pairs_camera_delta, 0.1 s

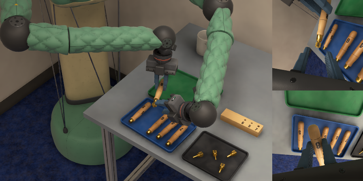R 95 -16 1698, -1 82 57, 96 17 -22, 20. L 93 59 1592, -58 -8 81, 54 70 46, 36. Camera 1279, -2 -74 -68

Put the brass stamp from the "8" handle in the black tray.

R: position x=+0 y=+0 z=+0 rotation rx=-0.1 ry=+0.0 rz=+0.0 grip=-20 | L: position x=-1 y=+0 z=+1
